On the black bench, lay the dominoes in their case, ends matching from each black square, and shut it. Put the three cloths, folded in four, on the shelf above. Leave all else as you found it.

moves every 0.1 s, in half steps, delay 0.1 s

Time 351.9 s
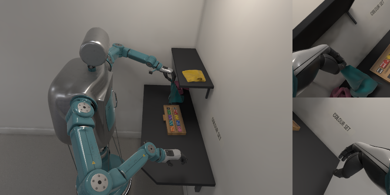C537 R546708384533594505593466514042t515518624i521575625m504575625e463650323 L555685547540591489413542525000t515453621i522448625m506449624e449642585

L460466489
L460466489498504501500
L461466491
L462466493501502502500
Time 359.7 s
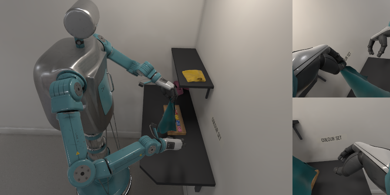C537 R545686404527562574595497469030t515524625i521569626m504569625e446653339 L540653444535591480421541546000t515453621i522448625m506448624e485651530

R500502504507502501500 L505504472500504500500
R499502503507502501500 L504502479
R499502503 L502502486
R501500502503500501500 L502502490
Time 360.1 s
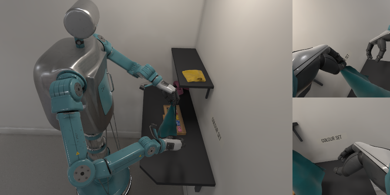C537 R545686405527558577594499467030t515524625i521569626m504569625e446654340 L542654438535591479422541548000t515453621i522448625m506448624e486651524

R501500502
hold
hold
hold
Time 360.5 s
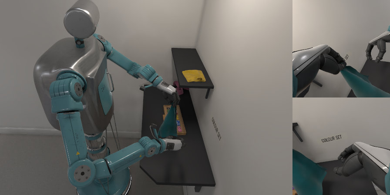C537 R545686405527557577595500467030t515524625i521569626m504569625e446654340 L542654437535591479422541548000t515453621i522448625m506448624e487651523

hold
hold
hold
hold
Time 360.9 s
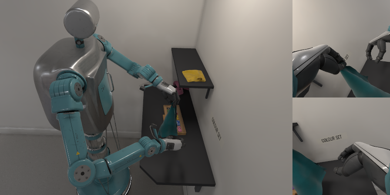C537 R545686405527557577595500467030t515524625i521569626m504569625e446654340 L542654437535591479422541548000t515453621i522448625m506448624e487651523

hold
hold
hold
hold
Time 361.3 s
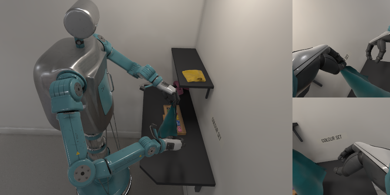C537 R545686405527557577595500467030t515524625i521569626m504569625e446654340 L542654437535591479422541548000t515453621i522448625m506448624e487651523

hold
hold
hold
hold
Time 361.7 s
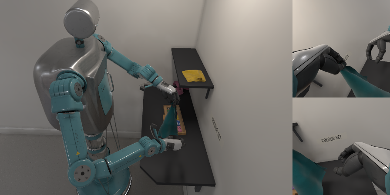C537 R545686405527557577595500467030t515524625i521569626m504569625e446654340 L542654437535591479422541548000t515453621i522448625m506448624e487651523

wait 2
Re493510510
Re486524522
Re480534533
Re480538539
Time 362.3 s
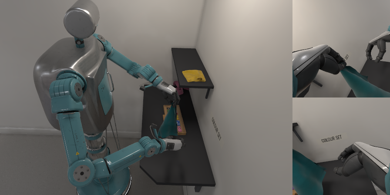C537 R545686405527557577595500467030t515524625i521569626m504569625e445656342 L542654437535591479422541548000t515453621i522448625m506448624e487651523

Rt500502500i500498500m500499500e483534540
R502504505502498499500t500507499i500495499m500498499
R507508510504492500500t500503500i500497500m500497500
R514512518508484499500t500507499i500495499m500498500
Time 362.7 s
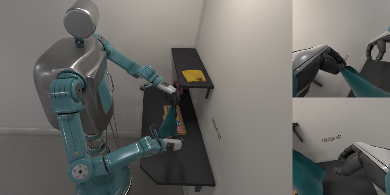C537 R545686405526557578595500468026t515526624i521567626m504568625e442662349 L542654437535591479422541548000t515453621i522448625m506448624e486651523

R521516523513480499500t500499500i500501500e546478486
R526520528515476500500t500498500i500501500e553482500
R528524529515474500500
R532522532516472497500
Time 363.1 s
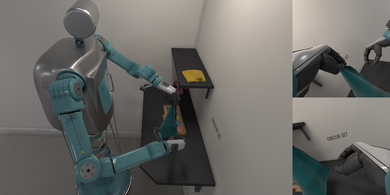C537 R549690411515550585598502482022t515529624i521566625m504566625e451659347 L542654437535591479422541548000t515453621i522448625m506448624e487651523

R529522535516472497500
R526518534516474497500 L500500500
R522516530514476498500
R516512521510482498500
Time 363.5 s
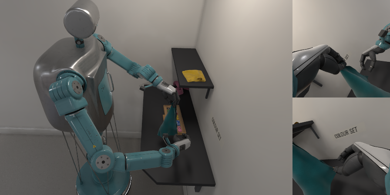C537 R554694418497539592600501502024t515527624i521566625m504566625e463661360 L542654437535591479422541548000t515453621i522448625m506448624e487651523

R508510514505490498500
hold
hold
hold
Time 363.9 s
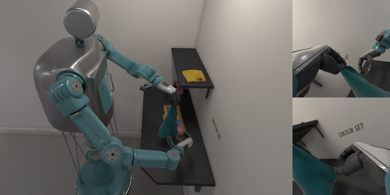C537 R556695421489534594599500511024t515527624i521566625m504566625e470660368 L542654437535591479422541548000t515453621i522448625m506448624e487651523

hold
R501502502
R498502505
R498502510
R496504515
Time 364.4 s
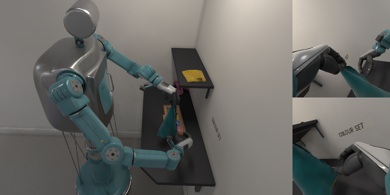C537 R556696422490534593599500511024t515527624i521566625m504566625e469660368 L542654437535591479422541548000t515453621i522448625m506448624e487651523

R496506520
R496508521
R497508519
R498506516
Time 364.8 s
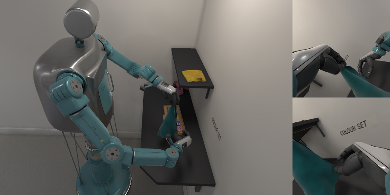C537 R555697426490534593599500511024t515527624i521566625m504566625e469661369 L542654437535591479422541548000t515453621i522448625m506448624e487651523

R499504513
R500502509
hold
R500502500
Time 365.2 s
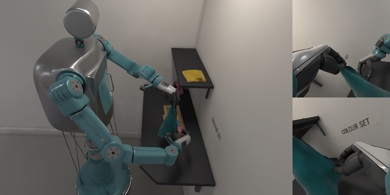C537 R555698428490534593599500511024t515527624i521566625m504566625e469662371 L542654437535591479422541548000t515453621i522448625m506448624e487651523

hold
hold
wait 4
R497500499t500505500i500495500m500495500
R494500501
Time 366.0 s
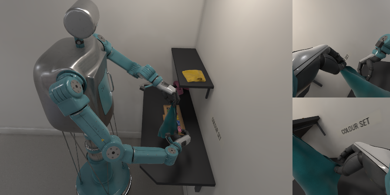C537 R555698428490534593599500511024t515527624i521566625m504566625e469662371 L542654437535591479422541548000t515453621i522448625m506448624e487651523

R491500500i500495500m500495500
R493500499t500504500i500495500m500495500
R493500499t500504500i500495500m500495500
R493500499t500504500i500494500m500495500
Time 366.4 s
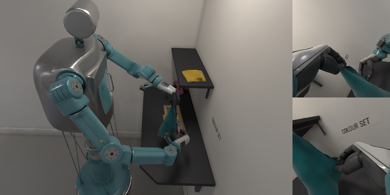C537 R554698428490534593599500511013t515532624i521560626m504561625e467662370 L542654437535591479422541548000t515453621i522448625m506448624e487651523

Rt500504500i500494500m500495500
R496500500t500504500i500494500m500495500
Rt500504500i500494500m500495500
Rt500504500i500494499m500495500
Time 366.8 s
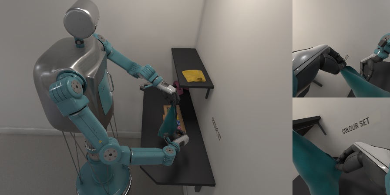C537 R553698428490534593599500511002t515537624i521554626m504554626e466663369 L542654437535591479422541548000t515453621i522448625m506448624e487651523

Rt500505500i500494498m500494500
Rt500506500
Ri499497499m500499499
Rt502519493i498487495m500494496
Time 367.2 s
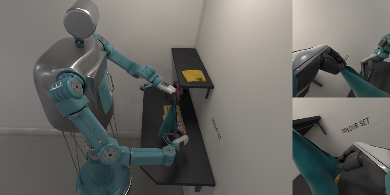C537 R552698428490534593599500511000t515538626i522550626m504549626e466663369 L542654437535591479422541548000t515453621i522448625m506448624e487651523

Rt504534483i496477489m501489493
Rt506543474i495470483m501485491
hold
hold
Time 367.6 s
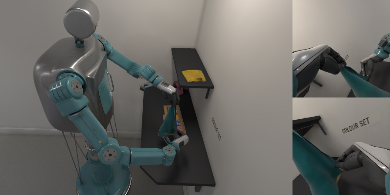C537 R552698428490534593599500511000t514541625i522548625m503546624e466663369 L542654437535591479422541548000t515453621i522448625m506448624e487651523

hold
hold
Rm501486492
hold
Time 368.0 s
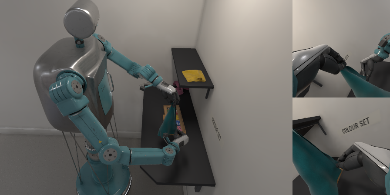C537 R552698428490534593599500511000t515542624i522548625m504547625e466663369 L542654437535591479422541548000t515453621i522448625m506448624e487651523

hold
hold
R500498496
R500494489
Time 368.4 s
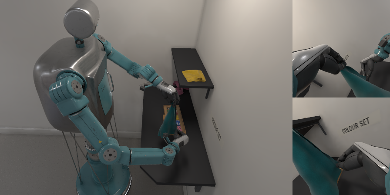C537 R552698428490534593599500511000t514542624i522548625m504547625e466663369 L542654437535591479422541548000t515453621i522448625m506448624e487651523

R499490478
R500486470
R500484465e498490470
R499484463
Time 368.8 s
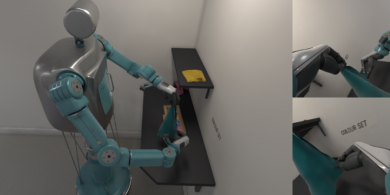C537 R552696424490534593599500511000t514542624i522548625m504547625e465662367 L542654437535591479422541548000t515453621i522448625m506448624e487651523

R499484463
R499486468
R500490476
R500492485
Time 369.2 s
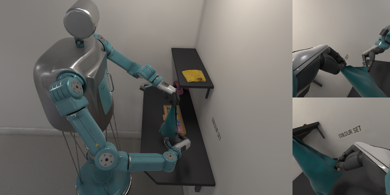C537 R552693416490534593599500511000t514542624i522548625m504547625e464660361 L542654437535591479422541548000t515453621i522448625m506448624e487651523

hold
hold
R500500500
hold
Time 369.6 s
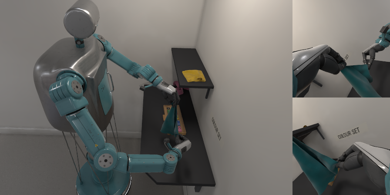C537 R552692414490534593599500511000t514542624i522548625m504547625e464660360 L542654437535591479422541548000t515453621i522448625m506448624e487651523

hold
hold
hold
hold
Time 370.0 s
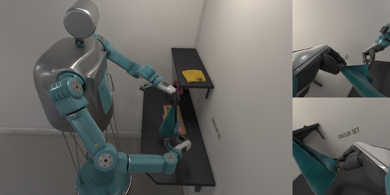C537 R552692414490534593599500511000t514542624i522548625m504547625e464660360 L542654437535591479422541548000t515453621i522448625m506448624e487651523

hold
hold
hold
hold
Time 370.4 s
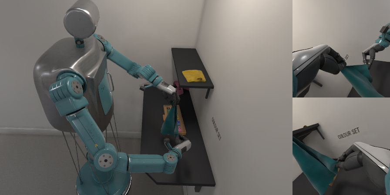C537 R552692414490534593599500511000t514542624i522548625m504547625e464660360 L542654437535591479422541548000t515453621i522448625m506448624e487651523

hold
hold
hold
hold
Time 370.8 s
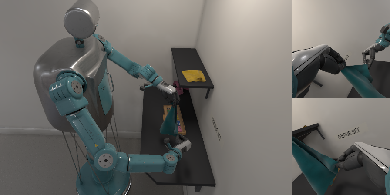C537 R552692414490534593599500511000t514542624i522548625m504547625e464660360 L542654437535591479422541548000t515453621i522448625m506448624e487651523

hold
L499500498500502500500
R499498498498498501500 L497500499
R500498496496498500500 L495502498500504500500
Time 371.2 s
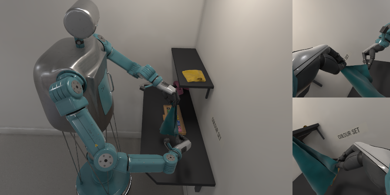C537 R552692414490534593599500511000t514542624i522548625m504547625e464660360 L542654437535591479422541548000t515453621i522448625m506448624e487651523

R499496494494496496500 L492502497503508501500
R499494494491496495500 L489502494503510501500
R499494492489496496500 L488502492503512501500
R499492487489494496500 L485504491505514502500
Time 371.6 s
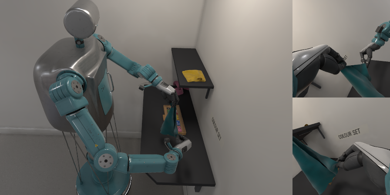C537 R552691413488538592599498514000t514542624i522548625m504547625e465659358 L540654436534592478424540552000t515453621i522448625m506448624e487650524

R499490487489492494500 L483504492505516502500
R498490486485492491500 L483506490505518502500
R497488484483492492500 L480506489506520504500
R497486484481490493500 L478506486506520504500
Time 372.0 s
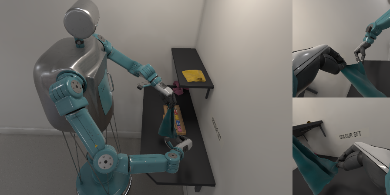C537 R551689410486547587598495519000t514542624i522548625m504547625e465656355 L537655434530593478431537562000t515453621i522448625m506448624e488649525

R499486483481490491500 L477506484508522503500
R496486482480488489500t507540476 L477508484508524503500
R495486480478488490500i495472483 L477510482508526503500e512482503
R497484479477488488500 L474510481508526503500
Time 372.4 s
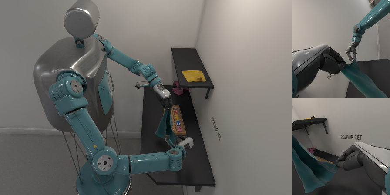C537 R551687406483560578596492527000t514543624i522549625m504547625e466653351 L531657431524595479441532574000t515453621i522448625m506448624e489647525

R497484479477488488500 L474510481508528503500
R495484480477486488500 L475512478509528505500
R495482480475486489500 L476512476509528505500
R496482477475488489500 L473512475509530505500
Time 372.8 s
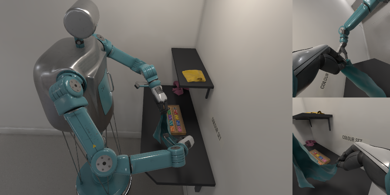C537 R550684402482574565592489537000t514543624i522548625m504547625e467648347 L526659427518596481456525586000t515453621i522448625m506448624e492643524

R496482477475488489500 L474512477509530505500
R495484478475486489500 L474514477510530502500
R495484480475486489500 L476514476510528502500
R495484480476488486500 L476514476509528505500
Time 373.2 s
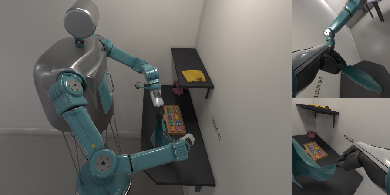C537 R549681396483586548587490548000t514543624i522548625m504547625e468643343 L520662422512598485476518595000t515453621i522448625m506447624e495640520

R495484480477488488500 L478514475509528505500
R495486480478488490500 L478514475508528503500
R496486482478488490500 L479516477508526503500
R496486482478488490500 L481516478508524503500i497525486
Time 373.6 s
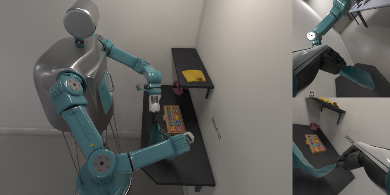C537 R548678391488594532582492557000t514543624i522549625m504548626e468639340 L515665417506599489496511599000t514453621i522448625m506447624e497637513

R494488483480488489500 L483514477508522503500
R495488485483490490500 L483514477506522504500
R496490486483490492500 L484514479505520502500
R497492488484492494500 L487512482505518502500e504486470
